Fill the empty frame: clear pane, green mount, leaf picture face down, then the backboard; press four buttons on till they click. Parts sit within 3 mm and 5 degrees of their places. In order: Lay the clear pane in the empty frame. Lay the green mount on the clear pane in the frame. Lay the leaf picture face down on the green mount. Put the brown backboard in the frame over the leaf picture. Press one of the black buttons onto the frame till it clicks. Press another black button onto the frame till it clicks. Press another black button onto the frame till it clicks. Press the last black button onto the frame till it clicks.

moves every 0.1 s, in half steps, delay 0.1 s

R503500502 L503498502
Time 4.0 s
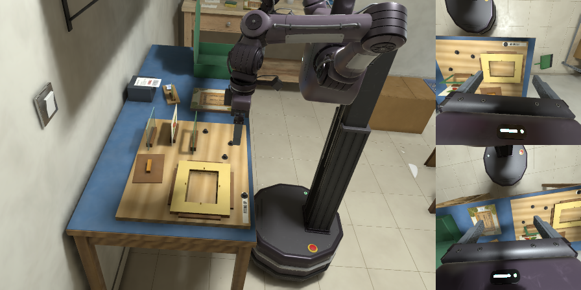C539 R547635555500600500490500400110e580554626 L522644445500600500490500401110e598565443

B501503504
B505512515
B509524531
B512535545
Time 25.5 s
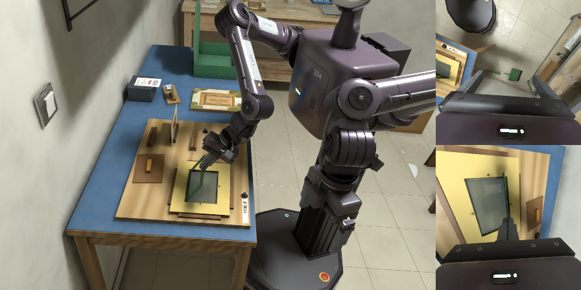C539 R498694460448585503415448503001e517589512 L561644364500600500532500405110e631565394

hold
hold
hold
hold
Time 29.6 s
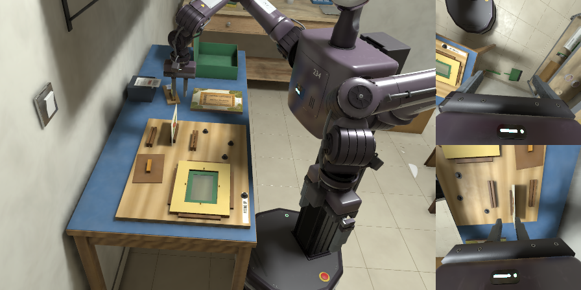C539 R472667530500600500400500500028e522581585 L561644364500600500532500405110e631565394

R501496506501500498500
hold
hold
B500501499
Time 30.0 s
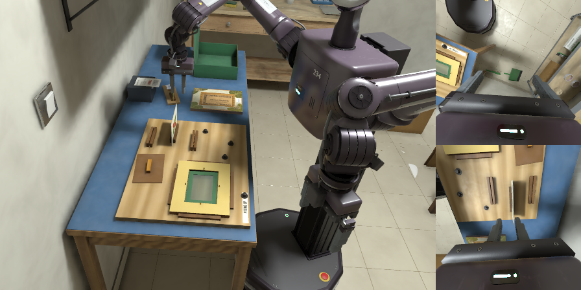C539 R472666531501600500400501499028e522581584 L561644364500600500532500405110e631565394

B499506492
B498512484
B497513482
hold
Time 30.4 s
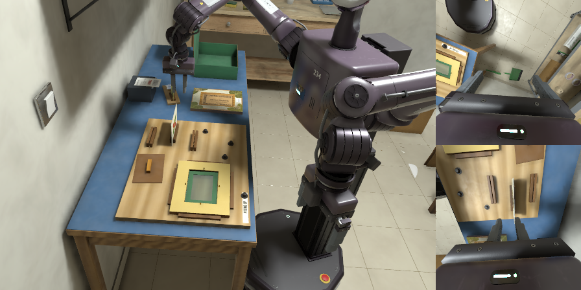C539 R475667533501600500400501503028e527581584 L558644363500600500529500404110e629565389

hold
hold
hold
hold
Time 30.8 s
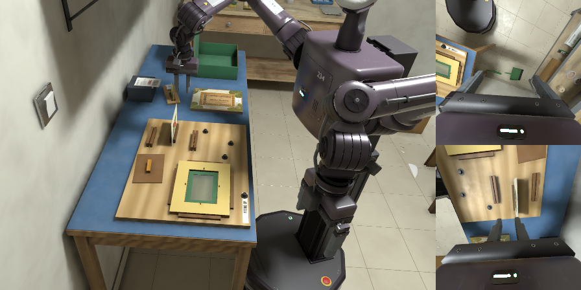C539 R475666533500600500400500503028e527581584 L558644362500600500528500404110e629565389

hold
hold
R503498500
hold
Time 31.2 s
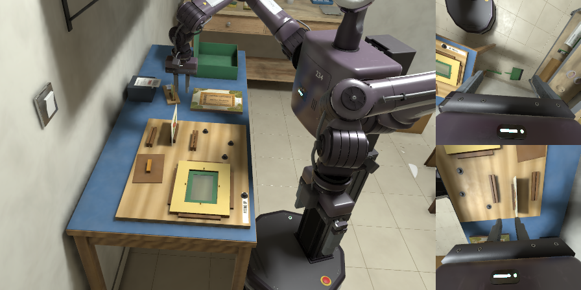C539 R475666533500600500400500503028e527581584 L558644362500600500528500404110e629565389

hold
L500500503
R502510501e498512496 L503510502e496512499
R502528501e498530496 L504526501e496528499
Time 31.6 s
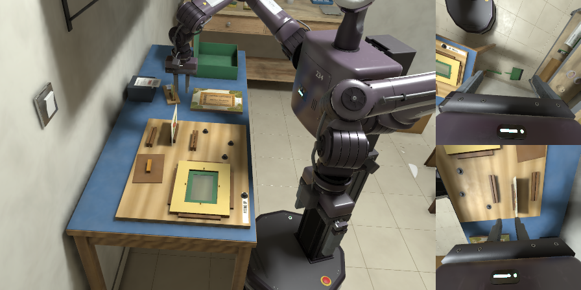C539 R475667533500600500400500503028e527582584 L558644363500600500528500404110e629566389

R503542502e497542498 L502540501e494540498
R502546501e497544498 L502546501e495542496
R502542501e497542498 L502544501e495542496
R503532502e498538496 L502532501e494536501
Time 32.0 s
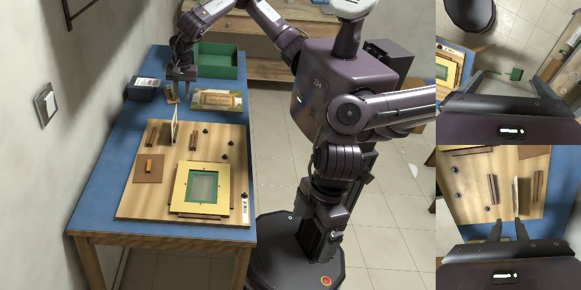C539 R475676533501600500400501503028e527591584 L558654362500600500528500404110e629575389

R503514502e501522496 L503514502e495520504
hold
R502498501
hold
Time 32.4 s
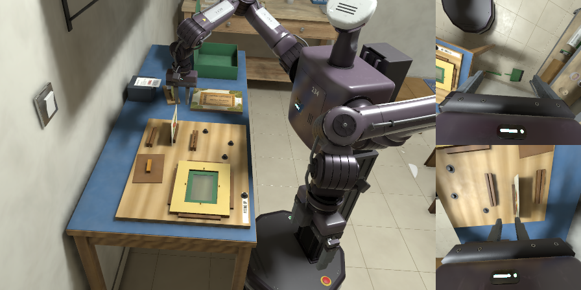C539 R475679533500600500400500503028e528594584 L558657363500600500528500404110e629578389

hold
R494508501
R484518501
R470532503
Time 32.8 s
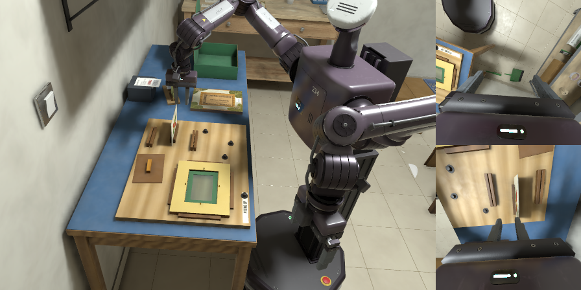C539 R473681533500600500400500503028e526595583 L558657363500600500528500404110e629578389

R465540503
R476544502
R490540500499500502500
R499528502e488524503
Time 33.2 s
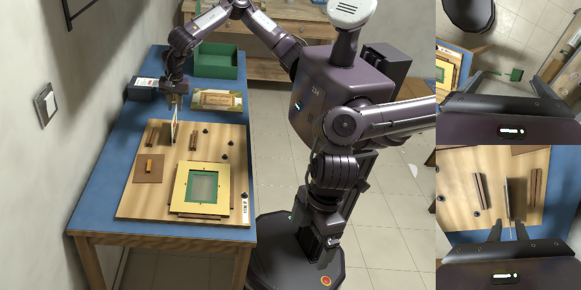C539 R468691533501600500400501504028e522598580 L558657362500600500528500404110e629578389

R503516502e491522506
R503508502e494512501
Re495504496
hold
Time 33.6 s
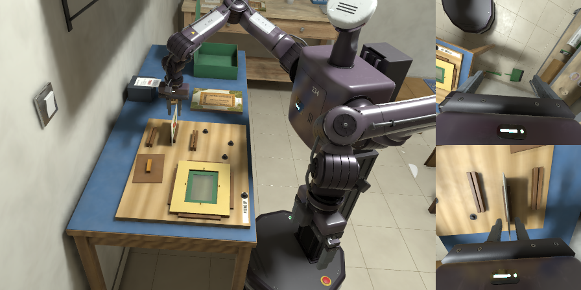C539 R468693533500600500400500503028e521601581 L558657363500600500528500404110e629578389

R502498501500500500472
hold
hold
hold
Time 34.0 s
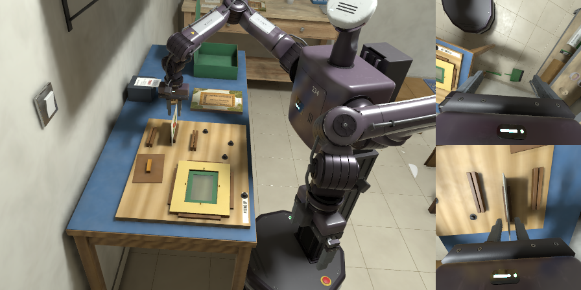C539 R468693533500600500400500503014e521601581 L558657363500600500528500404110e629578389

R502500501
hold
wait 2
R502484501
R503464500
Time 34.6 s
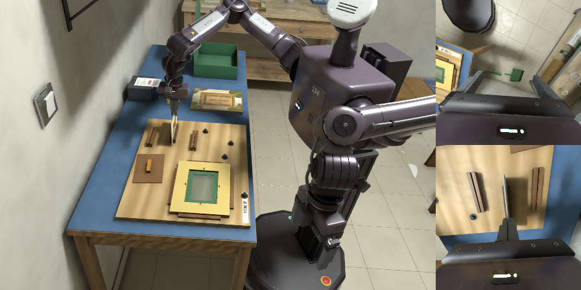C539 R468692533500600500400500503001e521601581 L558657363500600500528500404110e629578389

R509440484499500504500
R517430465501500508500
R528458436502500514500
R539492412500500520500
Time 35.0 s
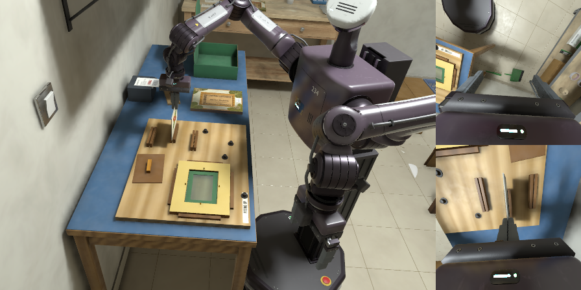C539 R471680525494600501400494503001e523596580 L558657363500600500528500404110e629578389

R542510401499500522500
R540512400502500521500e482484444
R542512401502500521500e481480428
R543508400500500523500e480484420
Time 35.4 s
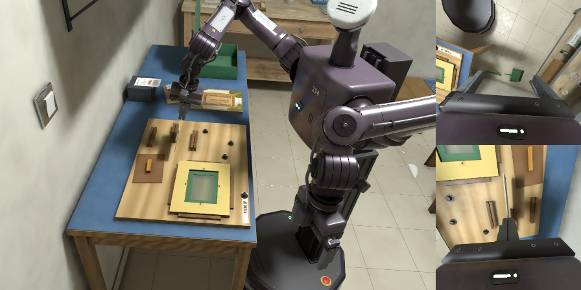C539 R480683503477597502403477503001e520593569 L558657362500600500528500404110e629578389

R543508403499500522500e482488411
R543510403500500520500e486490399
R541510403499500522500e494492388
R541508403499500522500e512484378
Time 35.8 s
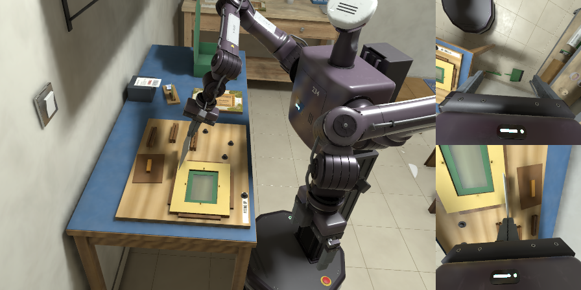C539 R488685484464593502407464503001e517590547 L558657362500600500528500404110e629578389

R541508406500500520500e528480373
R539506412500500520500e533492380
R529506434501500516500e534494408
R520504460500498510500e534490438
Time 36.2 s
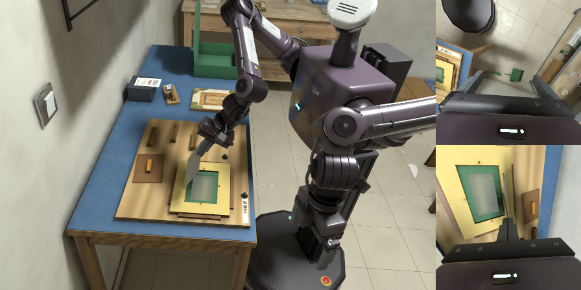C539 R497687463450587502413450503001e524587522 L558657362500600500528500404110e629578389

R509500484e520492470
R503498500499500502500
hold
hold
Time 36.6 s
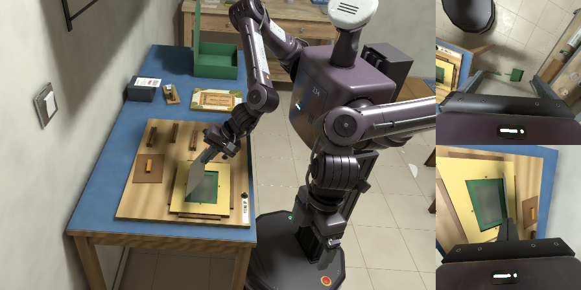C539 R498687459447585502415447503001e527586518 L558657363500600500528500404110e629578389

R502508501
R500518503
R500522503
R499522504
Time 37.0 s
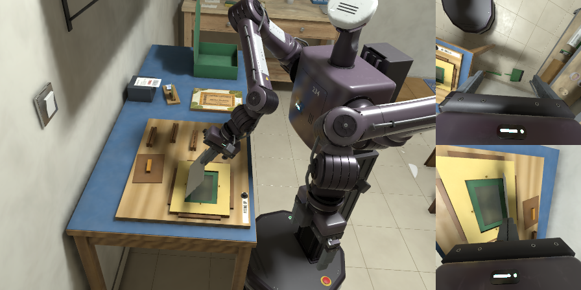C539 R498690459447585502415447503001e526588517 L558657362500600500528500404110e629578389

R499518504
R498514503
hold
hold
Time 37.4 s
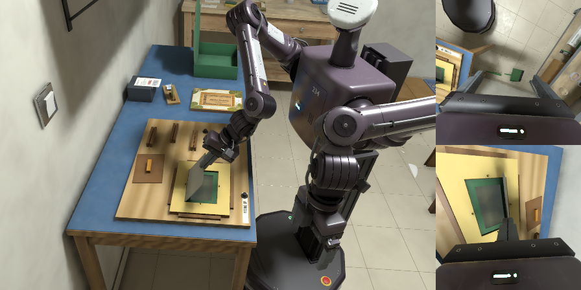C539 R498694460447585502415447503001e525589516 L558657362500600500528500404110e629578389

hold
hold
R500500503500500500527
hold
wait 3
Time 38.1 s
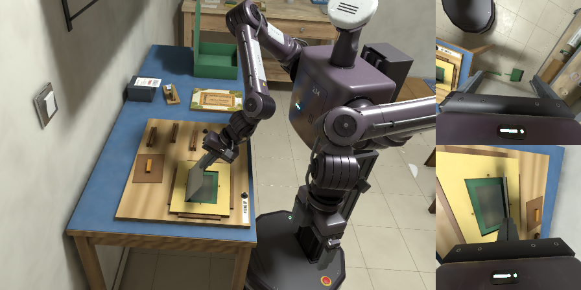C539 R498694460448585502415448503002e525589516 L558657362500600500528500404110e629578389

hold
hold
hold
R503498502
R512506501
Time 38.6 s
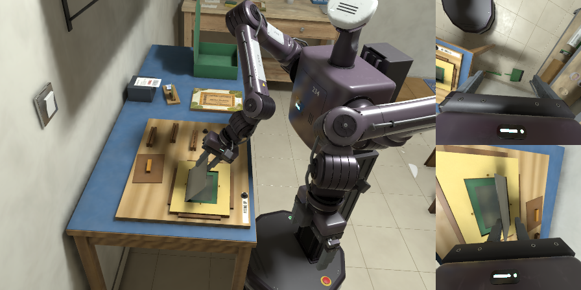C539 R497694460447585502415447503028e525589516 L558657362500600500528500404110e629578389

R522518501
R529530502
R532538501
R529542502
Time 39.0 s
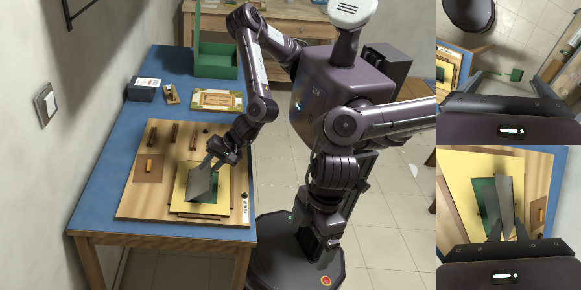C539 R502699459447585502415447503028e525593512 L558657362500600500528500404110e629578389

R526542502
R523532502
R520518503
R522506501
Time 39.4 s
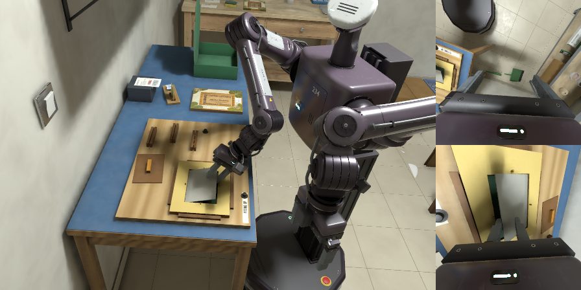C539 R507707459447585502415447503028e525597507 L558657362500600500528500404110e629578389

R520500500
R513498502
hold
hold
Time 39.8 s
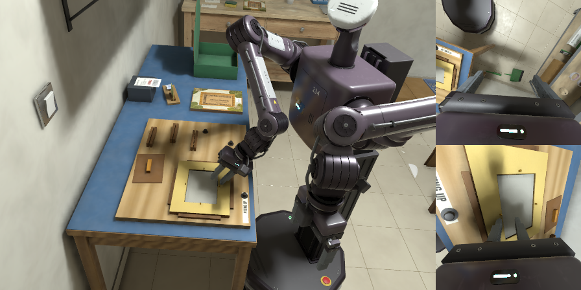C539 R511707459447585502415447503028e526597506 L558657362500600500528500404110e629578389

hold
R502484501
R498470503498500499506
R474462511499498494500
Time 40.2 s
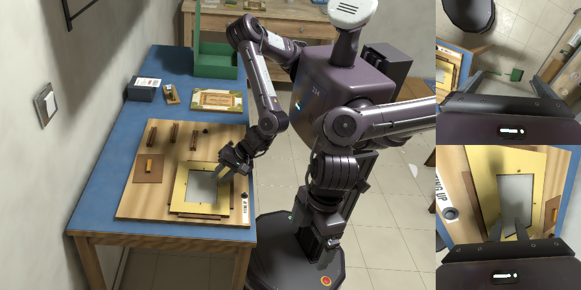C539 R510703459448586502414448503028e526595508 L558657362500600500528500404110e629578389

R448464519500498487500
R426480525500498480500
R414498531501496476500e468502569
R409506531501494476500e473510560
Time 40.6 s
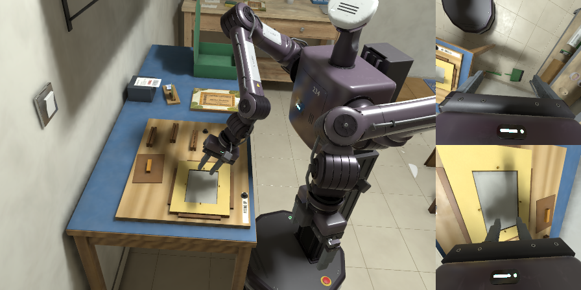C539 R492700465462593501407462500034e520593523 L558657363500600500528500404110e629578389

R410504530498496476500e475516549
R412502531498496476500e475524536
R410502530500496477500e468544529
R409504531501496476500e467560518
